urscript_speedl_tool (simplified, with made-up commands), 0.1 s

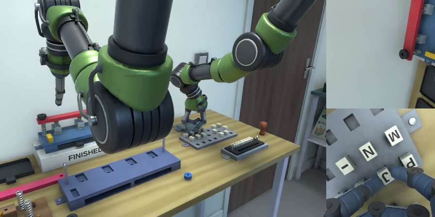R 131 437 964, -5 100 -4, -99 -6 -16, 0, tips 0 -6 144, 12 20 147, -12 -22 98. L -312 169 723, -48 55 68, 32 83 -45, 126, tips 0 75 145, 12 -74 147, -12 -74 147. Base. Camera 471, 1 34 94, 100 -2 0

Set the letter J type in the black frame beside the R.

right: speedl(in_tool([0.000, 0.000, 0.000, 0.00, 0.00, 0.00]), a=5)
right: rq_move(255)
right: set_thumb([0.000, 0.000, 0.000])
right: set_index([0.000, -0.020, 0.001])
right: set_middle([0.000, 0.000, 0.000])
left: speedl(in_tool([0.000, 0.000, 0.000, 0.00, 0.00, 0.00]), a=5)
left: rq_move(0)
left: set_thumb([0.000, 0.000, 0.000])
left: set_index([0.000, 0.000, 0.000])
left: set_middle([0.000, 0.000, 0.000])
set_base([0.000, 0.000, 0.00])
